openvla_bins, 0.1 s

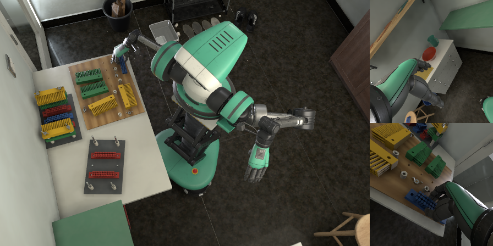R -395 -387 2038, -7 41 91, -93 31 -21, 23, tips 16 28 124, 21 67 125, 4 66 125, -13 65 122, -27 64 110. L 266 178 1352, -8 41 91, 19 -89 42, 96, tips 15 12 123, 21 -106 124, 4 -106 125, -13 -107 122, -28 -104 102. Base. Camera 1766, 7 -41 -91

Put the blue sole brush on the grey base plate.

128 127 125 128 128 128 22 127 128 127 128 128 128 128 128 128 128 128 128 128 128 128 128 128 128 128 128 128 255 128 128 128 128 128 128 128 128 128 128 128 128 128 128 128 128 128 128
